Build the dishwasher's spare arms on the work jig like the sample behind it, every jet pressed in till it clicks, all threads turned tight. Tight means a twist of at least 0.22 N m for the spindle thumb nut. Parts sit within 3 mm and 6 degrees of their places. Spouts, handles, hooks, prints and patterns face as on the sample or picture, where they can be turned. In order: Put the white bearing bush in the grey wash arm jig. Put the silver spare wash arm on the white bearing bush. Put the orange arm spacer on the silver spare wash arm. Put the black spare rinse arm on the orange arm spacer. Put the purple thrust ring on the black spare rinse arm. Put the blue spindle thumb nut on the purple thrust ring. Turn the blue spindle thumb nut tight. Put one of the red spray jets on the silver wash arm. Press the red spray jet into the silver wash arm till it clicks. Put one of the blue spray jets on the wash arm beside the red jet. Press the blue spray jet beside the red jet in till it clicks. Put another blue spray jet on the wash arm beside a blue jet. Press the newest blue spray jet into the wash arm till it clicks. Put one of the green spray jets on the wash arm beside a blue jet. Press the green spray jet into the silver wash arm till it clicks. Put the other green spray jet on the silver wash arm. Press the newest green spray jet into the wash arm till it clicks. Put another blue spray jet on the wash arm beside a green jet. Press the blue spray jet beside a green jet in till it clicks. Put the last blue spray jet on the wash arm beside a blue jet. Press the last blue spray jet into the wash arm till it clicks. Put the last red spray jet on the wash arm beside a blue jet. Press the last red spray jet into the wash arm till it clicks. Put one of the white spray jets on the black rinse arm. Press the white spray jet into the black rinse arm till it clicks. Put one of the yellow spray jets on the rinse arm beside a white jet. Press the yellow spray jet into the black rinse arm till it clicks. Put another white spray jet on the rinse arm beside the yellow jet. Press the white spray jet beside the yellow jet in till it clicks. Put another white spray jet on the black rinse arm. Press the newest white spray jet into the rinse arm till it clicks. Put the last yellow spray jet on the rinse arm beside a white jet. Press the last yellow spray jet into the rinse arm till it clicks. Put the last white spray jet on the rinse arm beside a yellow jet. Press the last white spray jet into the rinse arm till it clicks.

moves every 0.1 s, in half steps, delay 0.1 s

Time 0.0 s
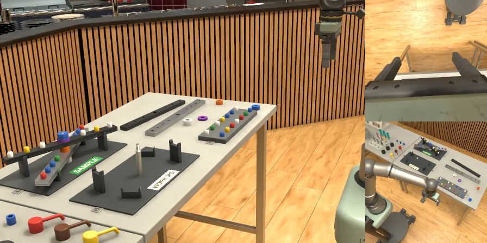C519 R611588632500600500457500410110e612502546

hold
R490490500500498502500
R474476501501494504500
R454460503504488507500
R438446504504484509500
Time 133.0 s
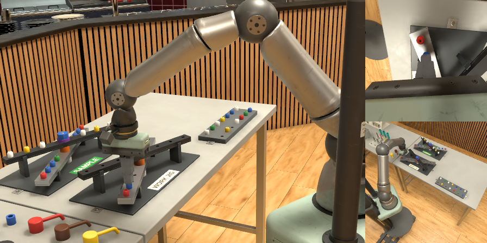C519 R460639539500600500404500529000e540538530

R500528500
R500532500
R500534500
hold
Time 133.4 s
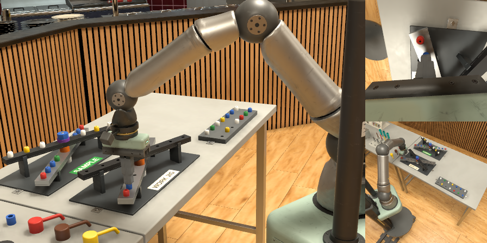C519 R460640539499600500404499529000e539538530

hold
R500516500
R500496500
R500478500
R501460504
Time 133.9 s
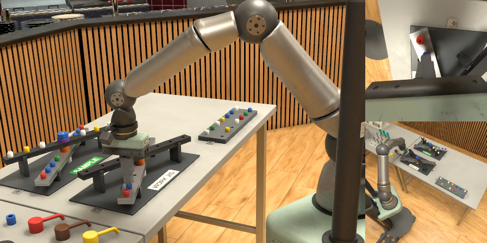C519 R460638539500600500404500529000e540538530

R510454520
R520458541500500500530
R534478567
R542496588
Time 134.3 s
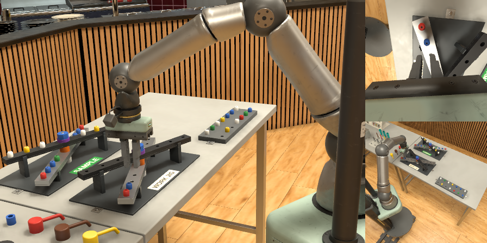C519 R465630548500600500404500529030e546534533

R546504597
R547504595
R547504595
R545504595
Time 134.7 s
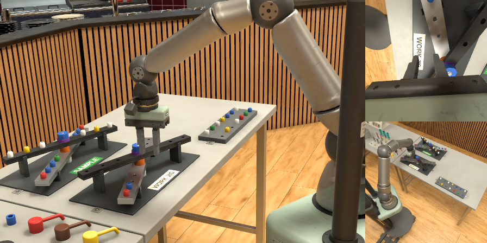C519 R475630569500600500404500529030e551531540

R545504595
R548504597
R547504595
R547506595
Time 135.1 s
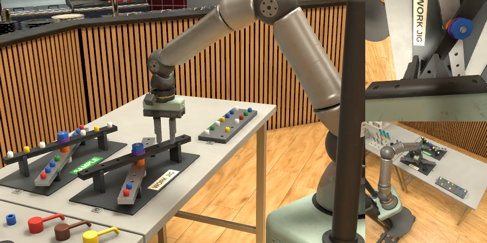C519 R487631593500600500404500529030e554531548

R545504595
R545504595
R547504595
R547504595
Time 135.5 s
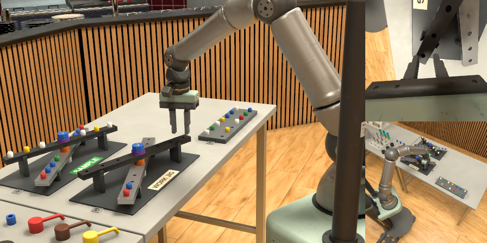C519 R498632614500600500404500529030e555533556

R545504595
R545504595
R547504595
R545504595
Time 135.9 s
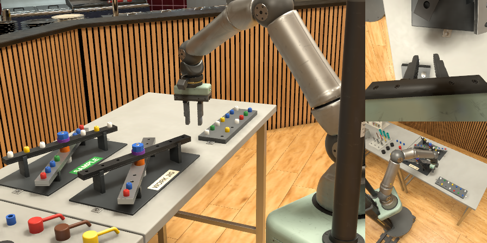C519 R508633636500600500404500529030e555537567

R545506595
R547506595
R547504595
R545504595
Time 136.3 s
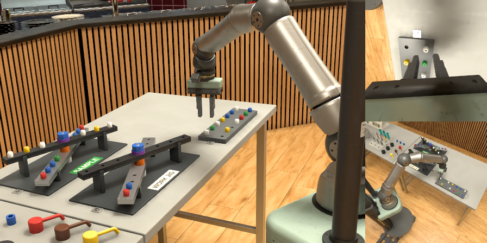C519 R517634654500600500404500529030e556544579

R545504595
R545504595
R545504595
R545508593
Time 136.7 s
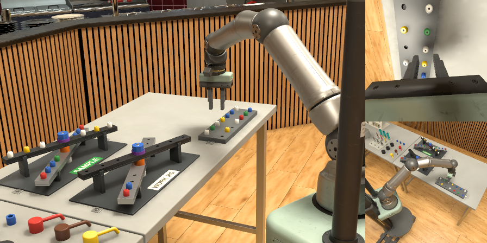C519 R528635676500600500404500529030e559554594

R541516586
R535526573
R521536547
R510540520
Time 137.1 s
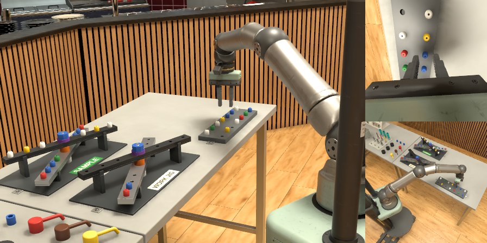C519 R536641691500600500404500529030e562568606

R503526505
hold
hold
hold
hold
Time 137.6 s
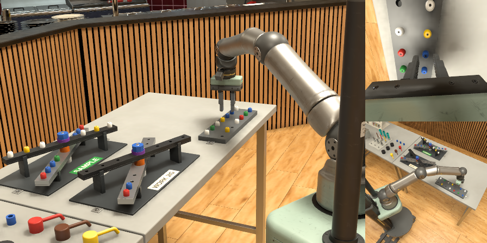C519 R536644692500600500404500529030e562570606

R500510500
R500520500
R500522498
R502518498
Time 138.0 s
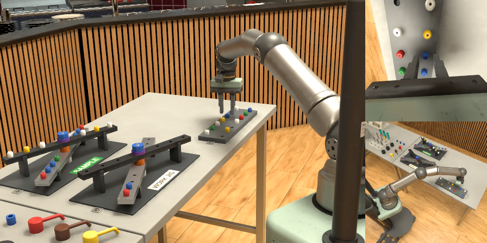C519 R536647691500600500404500529030e562570607

R502514500500498502500
R500510502
R500504500500500500500
R500504500
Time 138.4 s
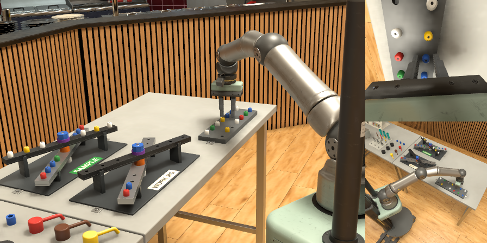C519 R536649692500600500404500528030e562571607

hold
R500500500500500500470
hold
hold
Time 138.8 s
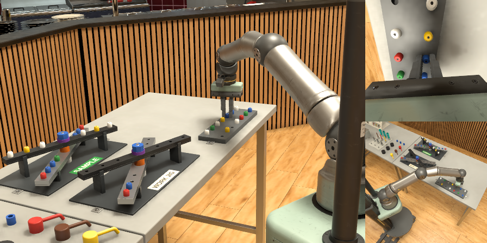C519 R536649692500600500404500528015e562571607

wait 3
R500486500
R500468498
R496450489
R487444476
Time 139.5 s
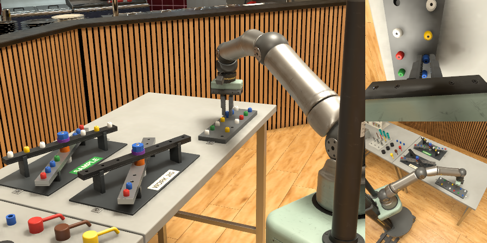C519 R536645691500600500404500528015e562568605

R471454447
R458472421
R451482408e474434430
R453488405
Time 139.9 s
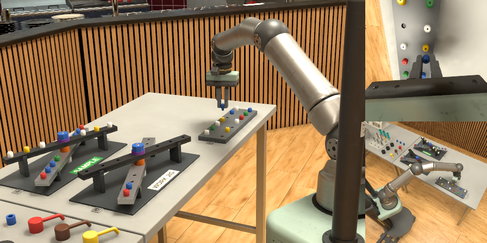C519 R527635675500600500404499528015e558554593

R450488404
R451488406
R451488406
R451488406
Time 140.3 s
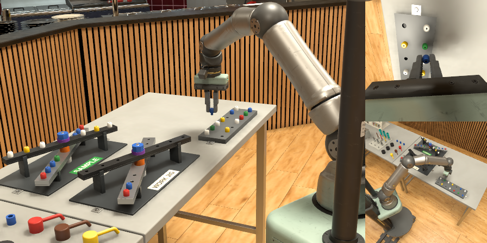C519 R516633654500600500404500528015e555543578

R451488406
R451490406
R451490406
R451488406
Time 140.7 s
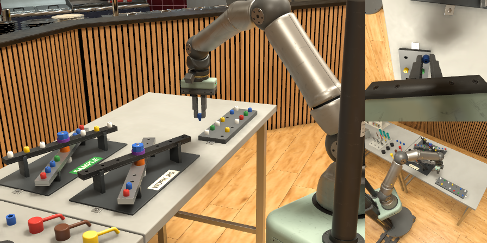C519 R506631635500600500404500528015e555536565

R451488408
R451488408
R451490406
R451488406
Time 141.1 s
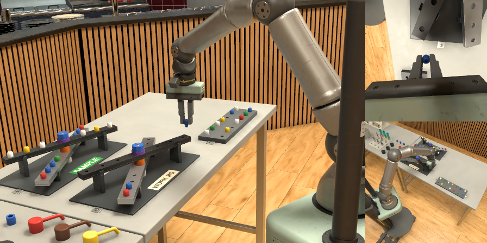C519 R495628614500600500404500528015e555532555

R451488406
R453488405
R451490406
R451490406
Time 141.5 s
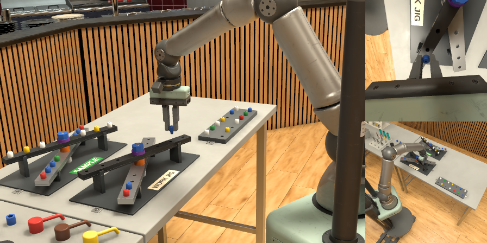C519 R485626593500600500404500528015e554531547

R451488406
R451488408
R451490408
R451492406
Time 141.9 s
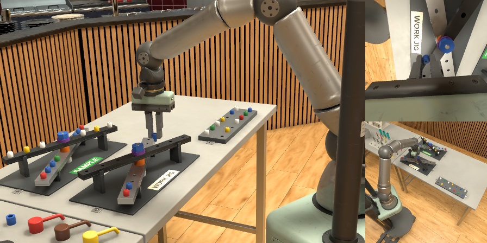C519 R473623572500600500404500528015e551531540

R453498405
R454512413
R464544434
R478574460
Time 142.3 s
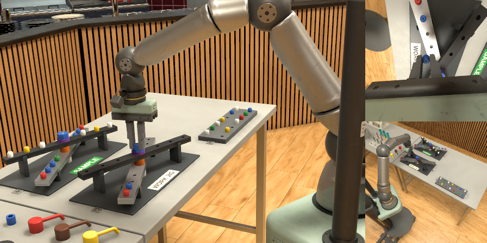C519 R463625553500600500404500528015e545535534

R490574482
R497556495
R500528500
hold
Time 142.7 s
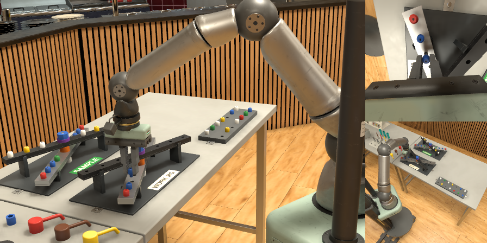C519 R461639549500600500404500528015e540538534

R500500502
hold
hold
R500502500
R500504500
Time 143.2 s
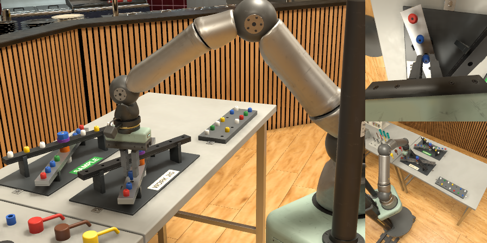C519 R461639549500600500404500528015e540538534

R500508500
R500510500
R500510500
R500508500
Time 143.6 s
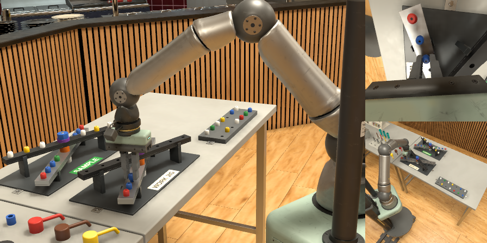C519 R461641549500600500404500528015e539539534

hold
R500502500
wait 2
R500502500
R500504500500500500510
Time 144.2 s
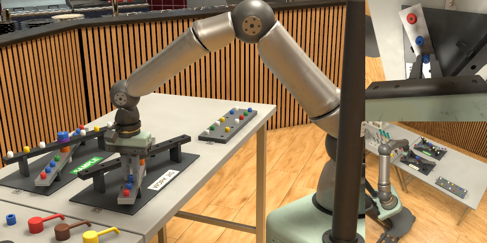C519 R461642549500600500404500528015e538539534

R500504500
hold
hold
R500498500
R500490500
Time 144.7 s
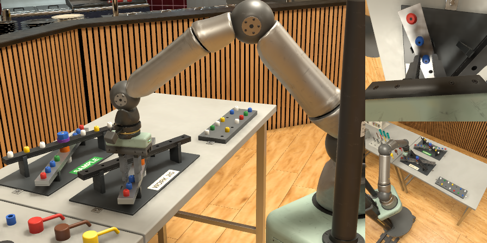C519 R461643549500600500404500528025e538539534

R500482500
R500482500
R500486500
R500492500
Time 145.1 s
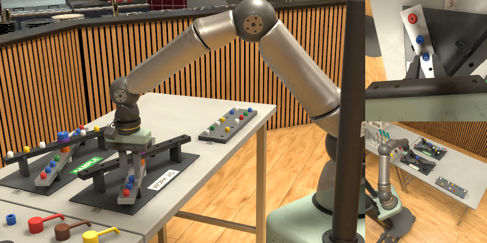C519 R461639549500600500404500528025e540538534

hold
hold
R500502500500500500475
hold
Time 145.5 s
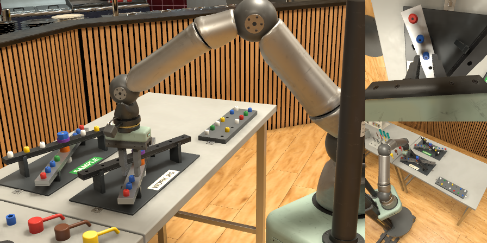C519 R461639549500600500404500528004e540538534

hold
hold
R500502500
R500510500
R500518500
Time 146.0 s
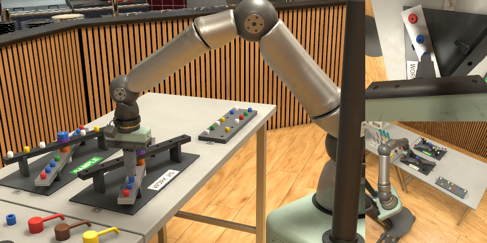C519 R461639549499600500404499528000e540538534

R502524500
R502530500
R500532500
R500534500
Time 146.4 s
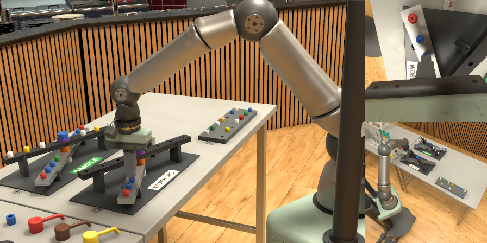C519 R461640549499600500404499528000e539538534

hold
hold
R500516500
R500498500
R500478500
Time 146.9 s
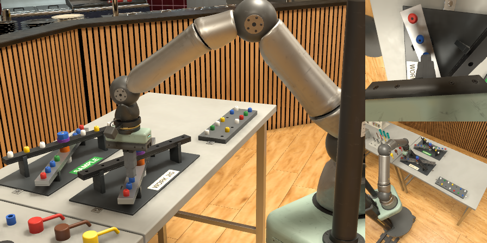C519 R461639549500600500404500528000e540538534

R500456502
R503438505
R507428515500500500530
R523438542
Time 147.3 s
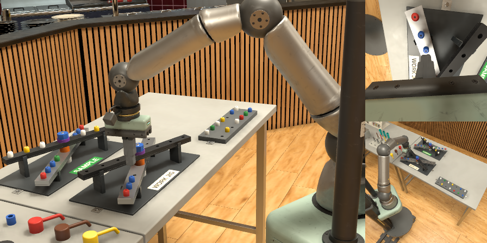C519 R462627551500600500404500528012e545535534

R539462574
R547490591
R549510594
R550518596
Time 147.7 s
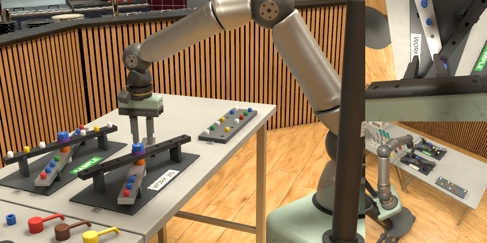C519 R472623569500600500404500528030e551531540

R552518596
R550520596
R550518596
R550518596
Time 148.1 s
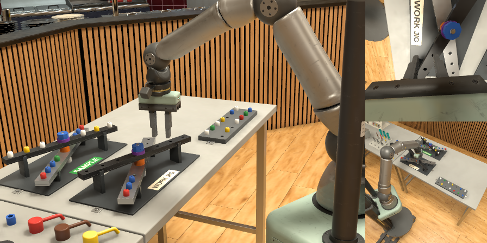C519 R484628593500600500404500528030e553531547

R552518596
R550520596
R550518598
R550518598
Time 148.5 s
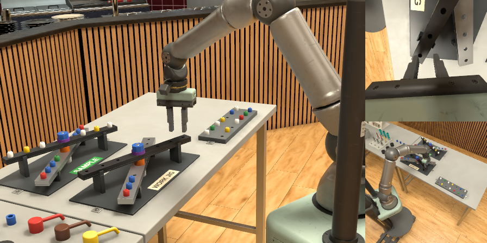C519 R496632615500600500404500528030e554533557

R550518596
R550518596
R552520596
R550520596
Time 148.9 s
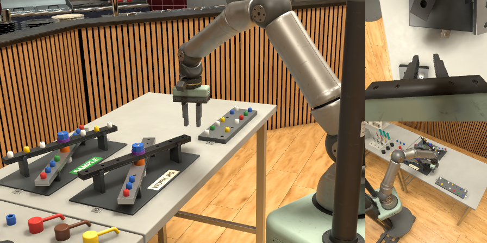C519 R507636636500600500404500528030e554538568

R550518596
R550518596
R547518591
R536524566
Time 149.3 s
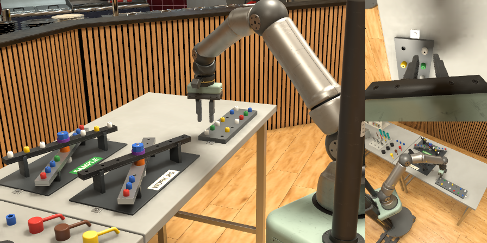C519 R518640657500600500404500528030e555545581

R522528538
R507518517
hold
R500500500
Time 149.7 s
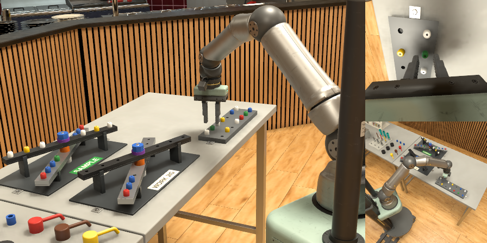C519 R520643660500600500404500528030e555549585

hold
R500502500
R502510498
R502520498
R502522500
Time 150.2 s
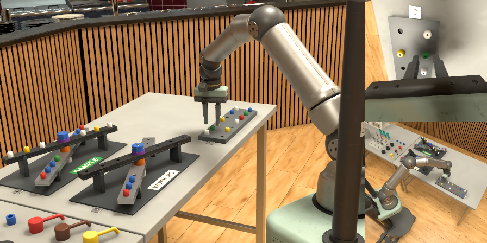C519 R520646660500600500404500528030e555549585

R502518500
R502514500
R500510500
R500506500
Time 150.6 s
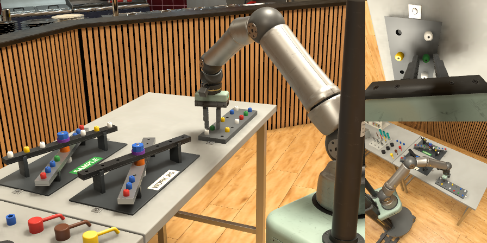C519 R520649660500600500404500528030e554550586

R500504500
hold
R500500500500500500470
hold
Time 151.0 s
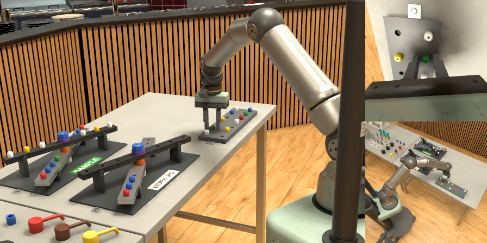C519 R520649660500600500404500528025e554550586

R500500500
hold
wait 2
R500486500
R500468500
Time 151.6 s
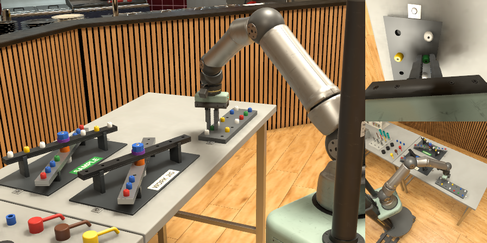C519 R520648660500600500404500528015e555550586

R497448495
R491438487
R478436463500496500500
R466444440500494498500
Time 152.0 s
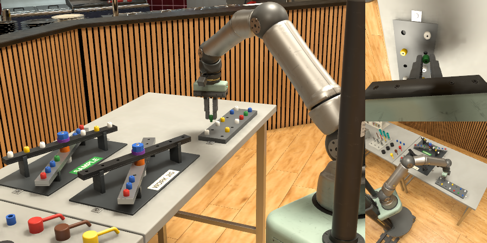C519 R518636656500600500404500527015e556544581

R456462421500492498500
R450482414500492500500
R450490412500492500500
R450490410498492500500
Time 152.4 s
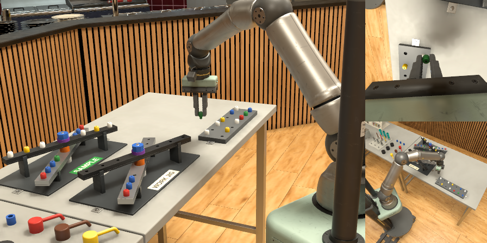C519 R506630635500600500402500520015e556537569

R448490412498492500500
R448490412500490500500
R448490410500490500500
R450488410500492500500
